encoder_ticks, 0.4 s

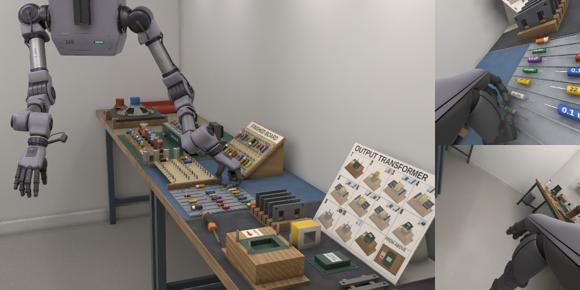R joints 26 -12 61 164 51 -172, 621 -38 901, 0 -1 -100, 100 0 0, 96, tips 15 -12 123, 26 105 124, 5 106 125, -16 106 122, -40 102 103. L joints -7 28 68 -13 -54 89, 344 604 814, 2 3 -100, -24 -97 -4, 10, tips 15 -29 108, 22 -64 109, 5 -43 74, -11 -40 66, -27 -38 59. Torso joints 606. Base. Camera 2275 601 1516, -96 -2 -27, -3 100 1
2348,1909,2745,3912,2633,86,96,15,-12,123,26,105,124,5,106,125,-16,106,122,-40,102,103,1967,2368,2826,1898,1433,3060,10,15,-29,108,22,-64,109,5,-43,74,-11,-40,66,-27,-38,59,606,0,0,2048

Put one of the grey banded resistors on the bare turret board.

2349,1909,2745,3912,2633,86,96,15,-12,123,26,105,124,5,106,125,-16,106,122,-40,102,103,1974,2361,2807,1887,1446,3064,10,15,-29,108,22,-64,109,5,-44,73,-11,-40,65,-27,-38,59,606,0,0,2048
